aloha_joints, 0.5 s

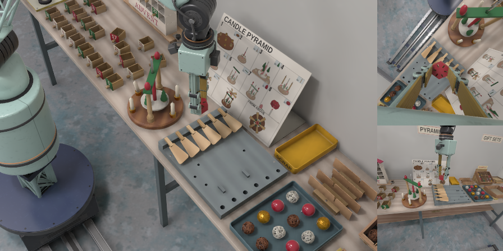R joints 74 27 102 0 50 1, 234 -708 200, 0 -2 -100, 96 27 -1, 51. Torso joints 19. Base. Camera -647 -1267 1281, 54 37 -75, 56 -83 -1
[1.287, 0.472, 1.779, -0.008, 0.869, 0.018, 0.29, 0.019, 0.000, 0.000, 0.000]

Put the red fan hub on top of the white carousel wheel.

[1.183, 0.289, 1.930, 0.001, 0.922, 0.006, 0.24, 0.019, 0.000, 0.000, 0.000]
